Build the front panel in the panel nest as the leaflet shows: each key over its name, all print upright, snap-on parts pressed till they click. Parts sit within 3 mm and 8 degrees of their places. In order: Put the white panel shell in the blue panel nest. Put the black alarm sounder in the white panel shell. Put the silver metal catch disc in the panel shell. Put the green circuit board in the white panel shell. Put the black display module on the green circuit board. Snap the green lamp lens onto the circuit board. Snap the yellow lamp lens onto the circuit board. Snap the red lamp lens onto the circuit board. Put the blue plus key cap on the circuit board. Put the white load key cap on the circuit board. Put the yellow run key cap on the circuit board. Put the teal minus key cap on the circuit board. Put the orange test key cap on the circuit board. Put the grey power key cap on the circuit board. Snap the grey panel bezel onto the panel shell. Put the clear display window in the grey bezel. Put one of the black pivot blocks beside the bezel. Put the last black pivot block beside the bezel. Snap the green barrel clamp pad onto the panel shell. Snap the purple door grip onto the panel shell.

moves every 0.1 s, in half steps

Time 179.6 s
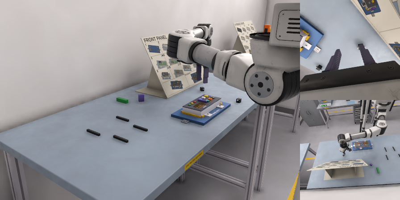C520 R561588565501600499466501594051e529535483

R509526554502512500500
R503524527502506500500
R499516508502502502500
hold
R500500500
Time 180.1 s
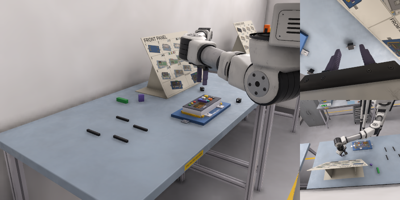C520 R563593574500600500473500596051e537537487

hold
R500502502
R504514502
R509526505500498500500
R507534505
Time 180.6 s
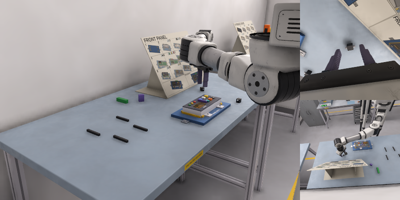C520 R564596575500600500472500596051e538539488

R504532502
R500524500
R500514500
R500508500
hold
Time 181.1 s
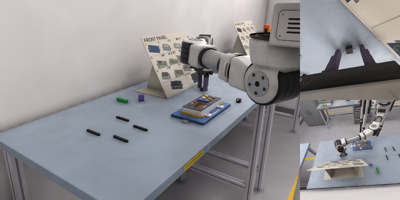C520 R564601575500600500472500596051e538541488

hold
R500500500500500498460
R500500500500500498460
R500500500500500500460
hold
R500500500500500500460
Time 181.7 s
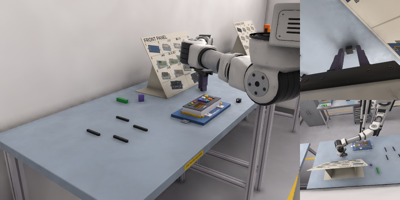C520 R564601575500600500472500596029e538541488

R500500500500500500471
hold
hold
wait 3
R500478500
R498456498
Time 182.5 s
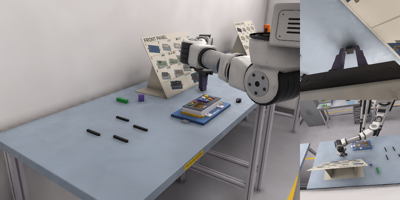C520 R564600575500600500472500596028e538541488

R498442486500504500500
R494442465500510500500
R491452432500522500500
R487462399500530500500
R486478375500538498500
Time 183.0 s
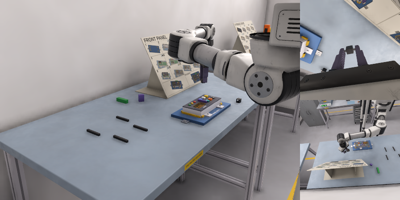C520 R563587563499600501485499599028e524533480

R485490365498540498500e396498416
R484498361498542500500
R484498361498542500500
R486498361498542500500
R486498361498542500500
